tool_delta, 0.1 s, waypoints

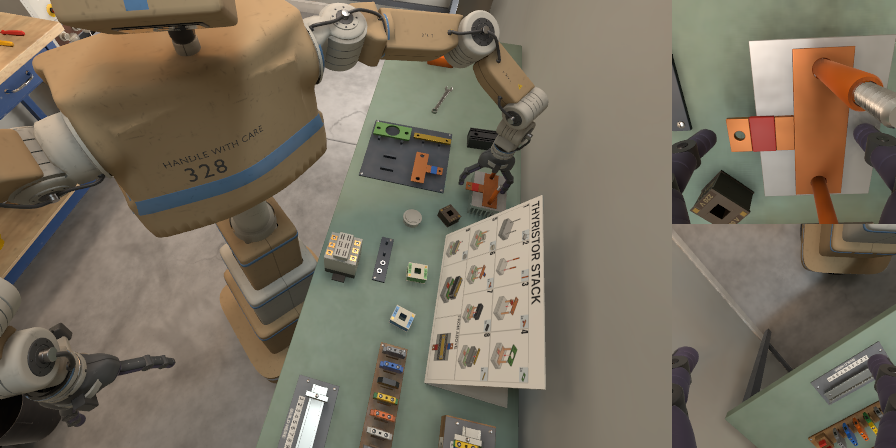R -347 628 66, 0 100 0, 82 0 57, 126, tips 0 -74 146, 0 74 147. L 441 863 656, 0 100 0, 96 0 -28, 106, tips 0 62 146, 0 -61 147. Base. Camera 918, 0 86 52, 100 1 0

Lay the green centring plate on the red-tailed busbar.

R500499500500500500500 L500500479500500500501t500500500i500500500 B500499500
